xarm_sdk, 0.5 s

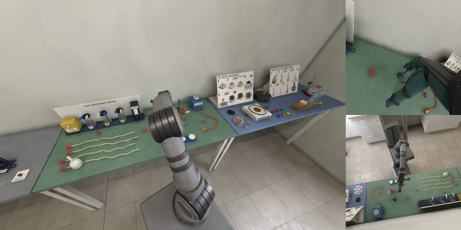R 566 -168 189, 7 10 -99, 66 -76 -3, 81, tips 13 -10 103, 18 88 104, 3 89 105. Base. Camera 11 116 723, 63 -38 -68, -52 -86 0
arm.set_servo_cartesian([565.6, -167.9, 188.7, -178.5, -6.8, 40.8])
arm.set_gripper_position(850)
arm.move_thumb(12.6, -10.0, 103.2)
arm.move_index(18.1, 88.4, 104.3)
arm.move_middle(3.5, 89.3, 105.1)
base.move(0.0, 0.0, 0.0)

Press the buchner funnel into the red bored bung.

arm.set_servo_cartesian([581.2, -32.1, 166.2, -176.5, -17.0, 46.2])
arm.move_thumb(12.6, -10.5, 103.0)
arm.move_index(18.0, 88.8, 104.2)
arm.move_middle(3.6, 89.6, 105.1)
base.move(-0.1, 0.0, 0.0)
